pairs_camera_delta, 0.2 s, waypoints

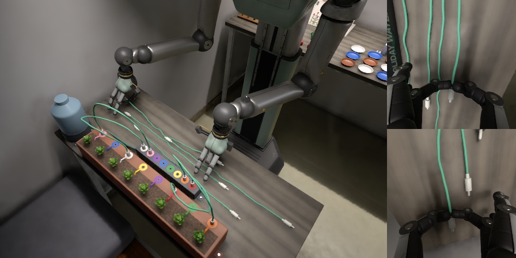R -298 -120 1190, -11 71 69, -70 44 -56, 0, tips 0 -10 127, 23 85 142, 0 6 130, -23 84 142. L 78 122 988, -9 72 69, 61 -51 61, 0, tips 0 10 127, 23 -82 144, 0 -6 130, -23 -87 141. Base. Camera 855, 0 -64 -76

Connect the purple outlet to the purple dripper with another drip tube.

R: position x=+1 y=-4 z=-5 rotation rx=+0.0 ry=+0.0 rz=-0.1 thumb thumb_x=+0 thumb_y=+17 thumb_z=-12 index index_x=+0 index_y=-3 index_z=+1 middle middle_x=+0 middle_y=-28 middle_z=-23 ring ring_x=+0 ring_y=-5 ring_z=+2 | L: position x=-3 y=-5 z=-4 rotation rx=+0.1 ry=+0.4 rz=+0.2 thumb thumb_x=+0 thumb_y=-18 thumb_z=-11 index index_x=+0 index_y=+4 index_z=+1 middle middle_x=+0 middle_y=+29 middle_z=-25 ring ring_x=+0 ring_y=+3 ring_z=+1 | base forward=+0 left=+1 turn_left=+0.0
